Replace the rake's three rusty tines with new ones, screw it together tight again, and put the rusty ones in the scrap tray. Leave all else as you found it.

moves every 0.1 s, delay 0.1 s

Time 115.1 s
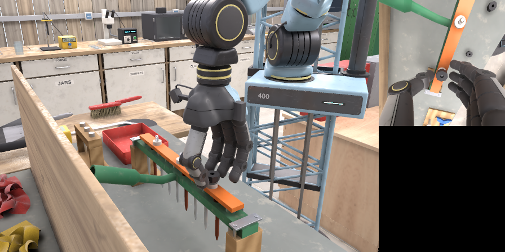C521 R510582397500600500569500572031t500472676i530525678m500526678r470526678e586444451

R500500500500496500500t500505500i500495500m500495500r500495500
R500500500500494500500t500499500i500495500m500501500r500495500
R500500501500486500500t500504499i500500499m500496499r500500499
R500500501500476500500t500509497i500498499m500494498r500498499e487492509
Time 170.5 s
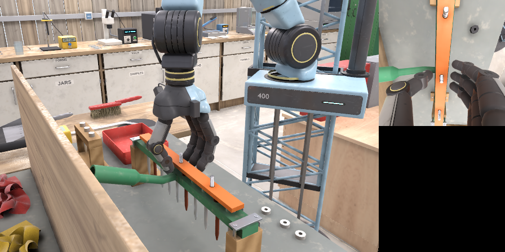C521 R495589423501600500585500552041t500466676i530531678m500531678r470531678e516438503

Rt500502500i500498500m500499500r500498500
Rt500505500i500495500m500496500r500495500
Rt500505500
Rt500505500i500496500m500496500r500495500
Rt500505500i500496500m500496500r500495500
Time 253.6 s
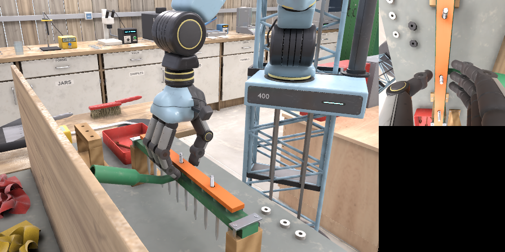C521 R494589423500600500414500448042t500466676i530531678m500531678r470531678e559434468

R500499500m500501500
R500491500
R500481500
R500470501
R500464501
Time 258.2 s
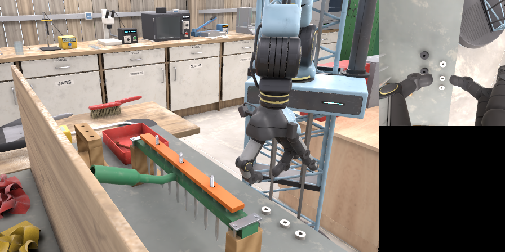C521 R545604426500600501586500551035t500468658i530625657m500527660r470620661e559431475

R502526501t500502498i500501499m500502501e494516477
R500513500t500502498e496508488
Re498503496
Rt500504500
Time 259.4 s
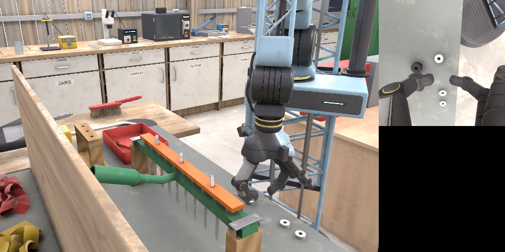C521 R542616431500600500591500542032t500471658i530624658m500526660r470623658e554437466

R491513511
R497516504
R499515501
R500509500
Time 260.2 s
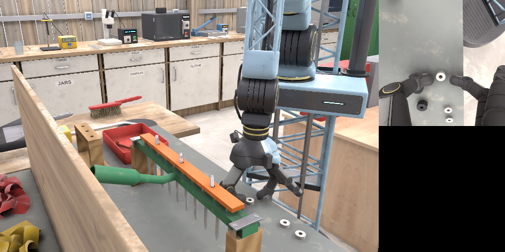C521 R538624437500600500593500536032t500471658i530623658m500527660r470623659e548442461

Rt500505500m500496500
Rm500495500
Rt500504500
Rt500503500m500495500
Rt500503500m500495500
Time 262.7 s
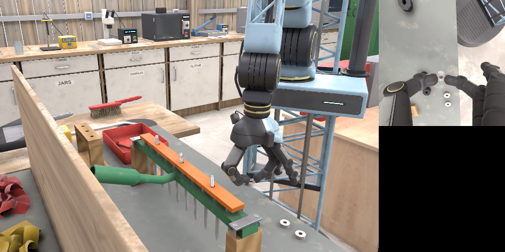C521 R538608437500600500593500536012t500479658i530597675m500515660r470604672e553432474

R494444501e522475552
R488445502r500496502e520480549
R478450504e516485541
R468456505
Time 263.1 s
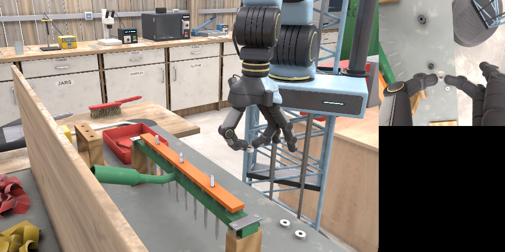C521 R535585438500600500593500536012t500479658i530595676m500515660r470599675e563422496

R458466507r500497501
R451476508
R446487510
R445495510
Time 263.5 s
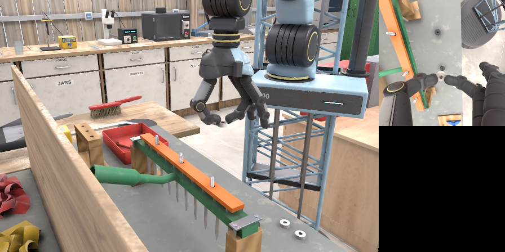C521 R517572441500600500593500536012t500479658i530595676m500515660r470595676e564419506

R444500511
R445502510
R447505510
R451508509
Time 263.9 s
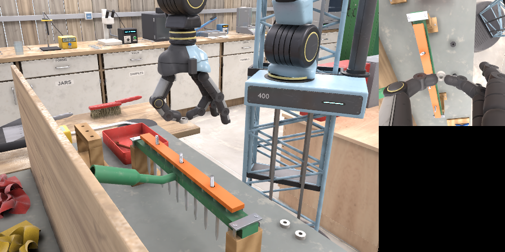C521 R494572445501600500593499536012t500479658i530595676m500515660r470595676e555421503

R464512507
R479513504
R491509502
hold
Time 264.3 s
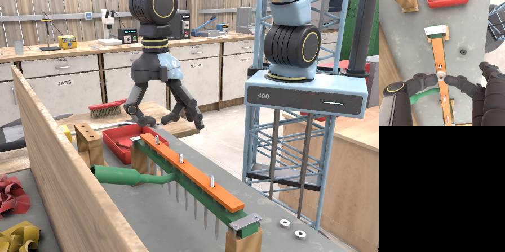C521 R480577448501600500593499536012t500479658i530595676m500515660r470595676e545425499

hold
hold
hold
hold
R500502500
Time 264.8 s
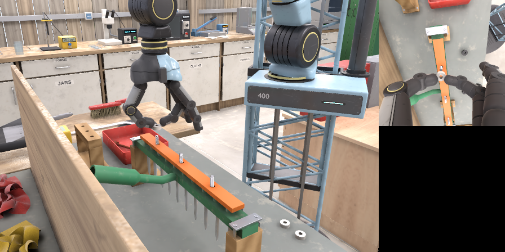C521 R480577448500600500593500536012t500479658i530595676m500515660r470595676e544425498

R500504500
R500506501
R500505501
R500505501
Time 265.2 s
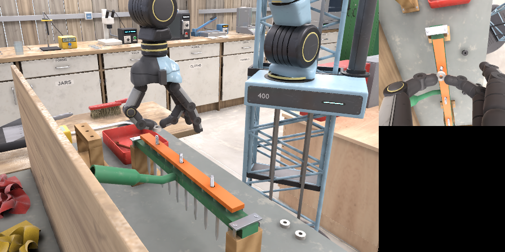C521 R480578448500600500593500536012t500479658i530595676m500515660r470595676e543426498

R499505501
R499506501
R500505501
R500505500
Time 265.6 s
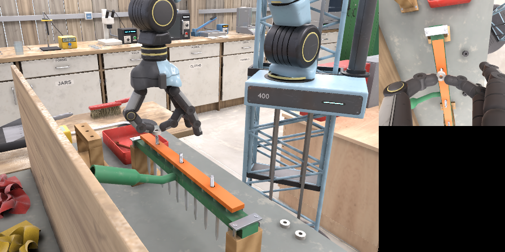C521 R480581448500600500593500536012t500479658i530595676m500515660r470595676e542427497

R500505500
R500506500
R501506500
R500506500
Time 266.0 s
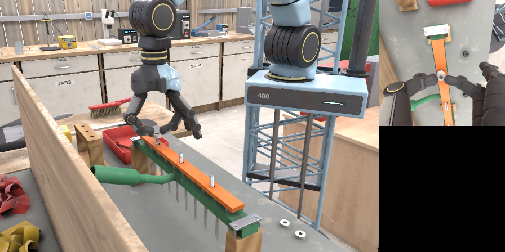C521 R480583448500600500593500536012t500479658i530595676m500515660r470595676e541427496

R500506500
R500506500
R500505500
R500505500
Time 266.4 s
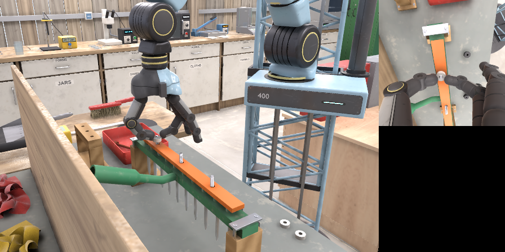C521 R480585448500600500593500536012t500479658i530595676m500515660r470595676e539428495

R500505500e493502503
hold
R500501500
hold
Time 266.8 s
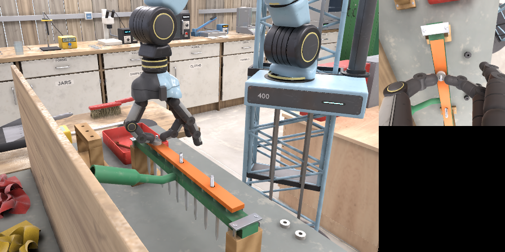C521 R480587448500600500593500536012t500479658i530595676m500515660r470595676e537429495

hold
Rt500504498m500494498
Rt500501499m500498499
Rt500499500m500501500
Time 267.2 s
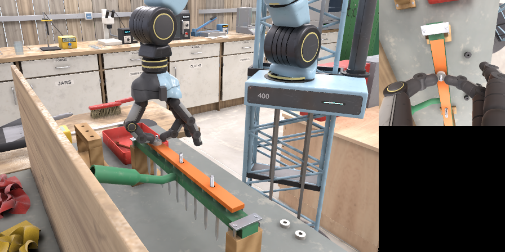C521 R480587448500600500593500536012t500479658i530595676m500515661r470595676e537429495

hold
Rt500499500
Rt500497500i500512494m500505500r500512494
Rt500494500i500517491m500508500r500519489
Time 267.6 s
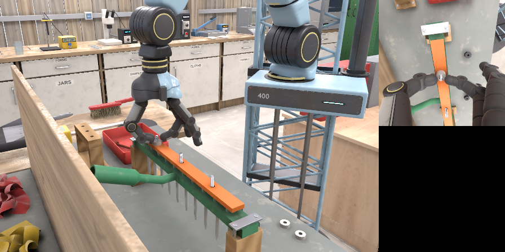C521 R480587448500600500593500536014t500479658i530595676m500516661r470595676e537429495

Rt500492500i500517490m500510500r500522486
Rt500494500i500516489r500516489
Rt500497500i500513490r500511491
Ri500510492r500506495
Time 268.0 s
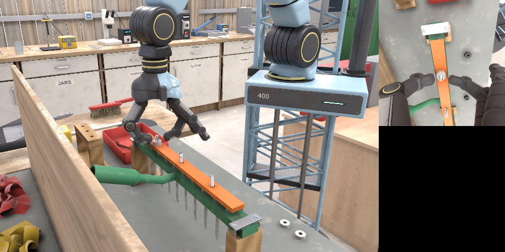C521 R480587448500600500593500536030t500472658i530614665m500525661r470617663e537429495

Rr500504497
R500499500
R500491500r500501499
R502481500
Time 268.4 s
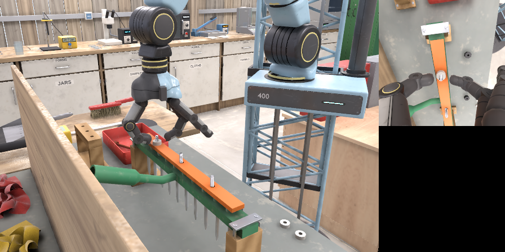C521 R480587448500600500593500536032t500471658i530624657m500527661r470625657e537429495

R513473495500498500500
R527472488500497500500r500503497
R540478481500496500500
R548486477500496500500
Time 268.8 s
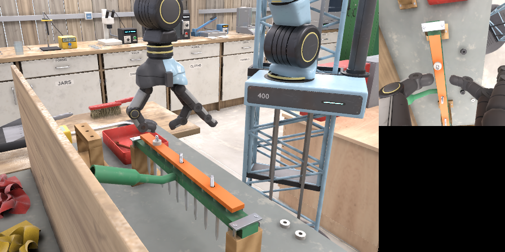C521 R485578446500600500592500538033t500471658i530624657m500527661r470621660e545425500

R552492475500496499500
R553496475500496499500
R553498475500496499500r500504496
R553500476500496499500
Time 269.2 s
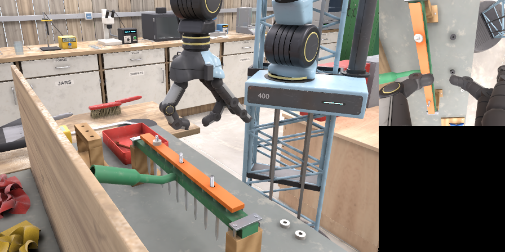C521 R506573436500600500590500543032t500471658i530624657m500527661r470622660e555422501

R552503475500496499500
R552507476500496499500r500503497
R550514476500496499500
R548521477500496500500
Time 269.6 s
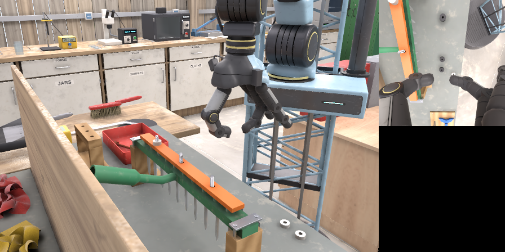C521 R528575426500600501588500548032t500471658i530624657m500527661r470622660e561421498

R543531479
R538539482499499499500r500503497e500514462
R530546486
R522551489
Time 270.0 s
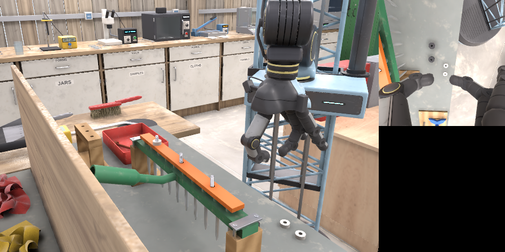C521 R546587417500600501586500551033t500471658i530624657m500527661r470621661e562425485

R514553493r500503497
R509551496
R504541499r500503497
R501528500r500503497
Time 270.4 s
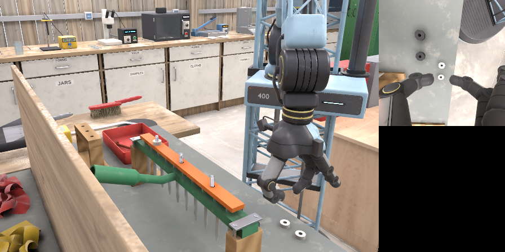C521 R554608414500600501586499551033t500471658i530624657m500527661r470619662e560436466

R500514500r500503497
Rr500507494
hold
R499500501r500508493
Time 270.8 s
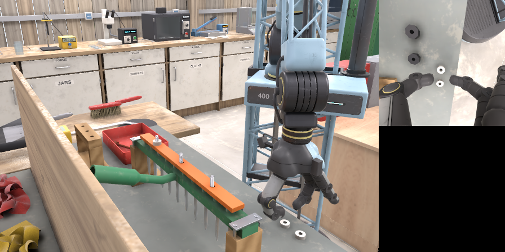C521 R554616413500600500586499552033t500471658i530624657m500527661r470618663e558440459

Rr500503497
R500508500
R500516501
R500520501
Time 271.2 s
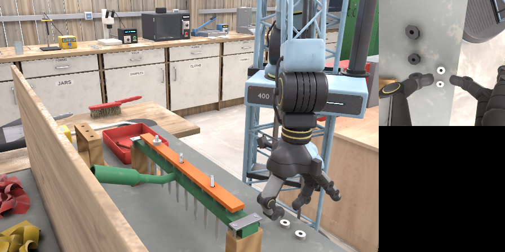C521 R554617414500600500586500552033t500471658i530624657m500527661r470625657e558441458

R500517500
R500509500
hold
R500500500
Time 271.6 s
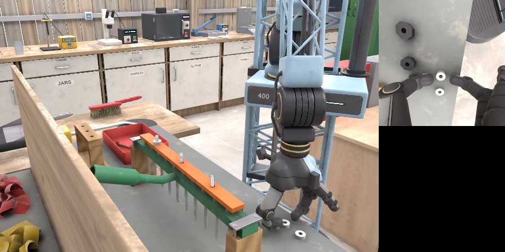C521 R554624414500600500586499552033t500471658i530624657m500527661r470625657e557445453

hold
Rt500502500m500498500
Rt500505500m500494500
hold
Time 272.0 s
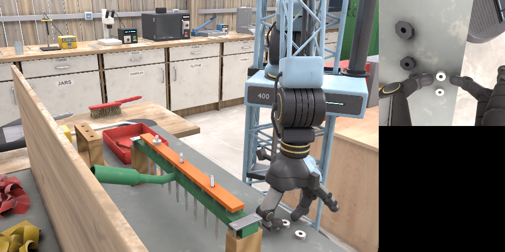C521 R554624414500600500586500552032t500471658i530624657m500526661r470625657e557445453

Rt500504500m500494500
Rt500503500m500494500
Rt500503499m500494499
Rt500504499m500494499
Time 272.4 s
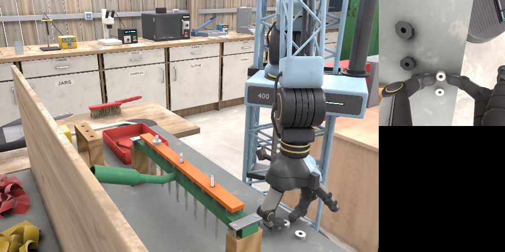C521 R554624414500600500586500552020t500476658i530624657m500519661r470625657e557445453

Rt500504500m500495500
Rt500499500m500499500
Rt500501499i500499501m500497498r500498502
Rt500503498i500493506m500494496r500493506
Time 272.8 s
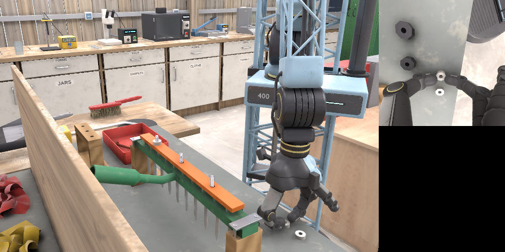C521 R554624414500600500586500552014t500478659i530624657m500515661r470625657e557445453

Rt500504497m500494496r500493506
Rt500505497i500492506m500492496r500492506
Ri500492506r500492506
Ri500492506r500492506
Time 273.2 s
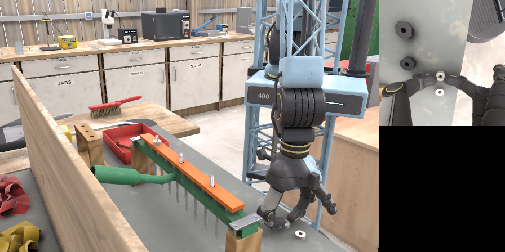C521 R554624414500600500586500552014t500477658i530617663m500515660r470618663e557445453

Ri500492505r500492505
Ri500492505r500492505
R500499500i500492505r500492505
R500491500i500492505r500492505
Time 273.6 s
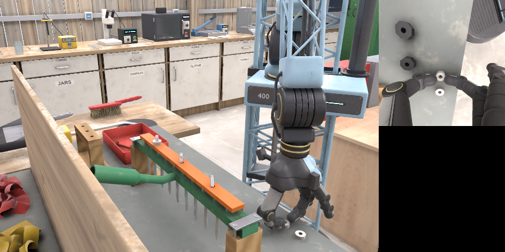C521 R554624414500600500586500552014t500477658i530607670m500515660r470608670e557445453

R500480500i500493504m500493497r500492504
R500465501
R500454501e509472538
R499447501i500498501r500496501
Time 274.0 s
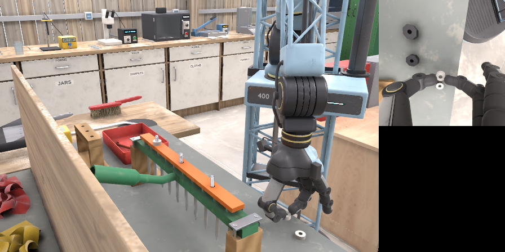C521 R554616414500600500586500552014t500478658i530599675m500515660r470598675e558440459

R499444500
R494444500
R488446502
R478451503
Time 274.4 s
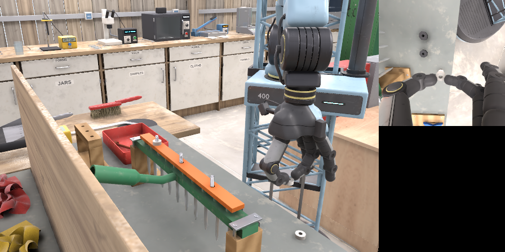C521 R553593414500600500586500552014t500478658i530598676m500515660r470594676e562428479

R468456504
R457466506
R450476507
R445487507
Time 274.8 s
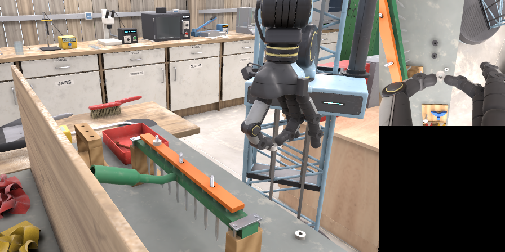C521 R541575416500600500586500552014t500478658i530597676m500515660r470594676e563422494

R444494508
R444500508
R444502508
R447506508e480508491
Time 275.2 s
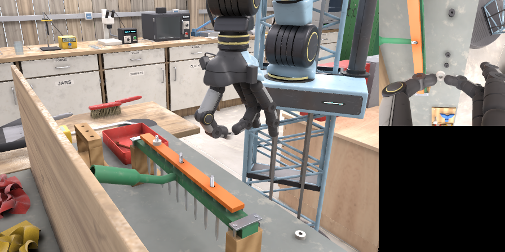C521 R518571419501600500586499552014t500478658i530597676m500515660r470594676e556423495

R451508507
R465512505
R478513504
R491509502
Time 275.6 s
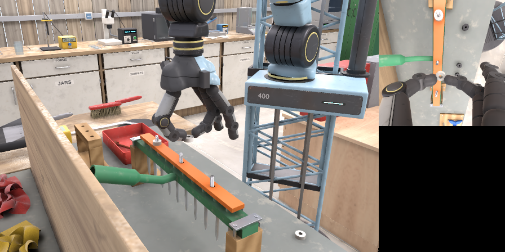C521 R498575422501600500586499552014t500478658i530597676m500515660r470594676e547427491

hold
hold
hold
R500501500
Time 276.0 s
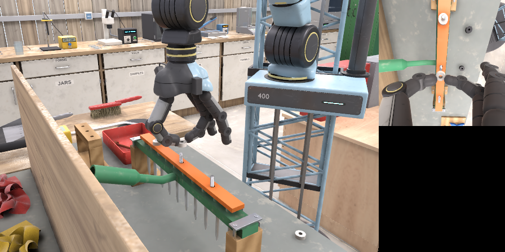C521 R496577422501600500586499552014t500478658i530597676m500515660r470594676e545428490

R499503500
R499505501
R499505501
R500505501
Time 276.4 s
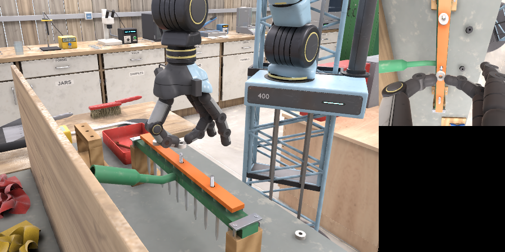C521 R496578422501600500586499552014t500478658i530597676m500515660r470594676e545428490

R500505501
R500505501
R499505501
R499506500
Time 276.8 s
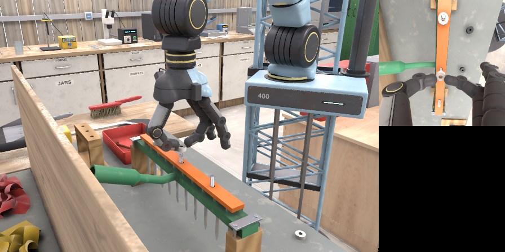C521 R496580423501600500586499552014t500478658i530597676m500515660r470594676e544429489

R500506500
R500505500
R500505500
R500505500
